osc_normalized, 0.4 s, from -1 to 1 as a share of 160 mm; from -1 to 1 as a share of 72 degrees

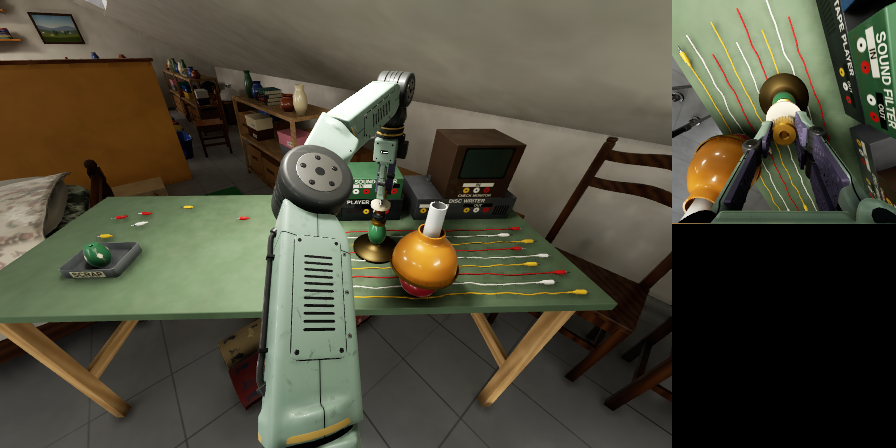R 850 -168 991, 1 0 -100, 91 -42 1, 28. Base. Camera 244 -5 1313, 81 -5 -58, -6 -100 0

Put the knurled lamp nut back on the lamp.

[0.003, 0.002, -0.016, 0.001, 0.007, 0.004, 0.70, 0.000, 0.000, 0.000]
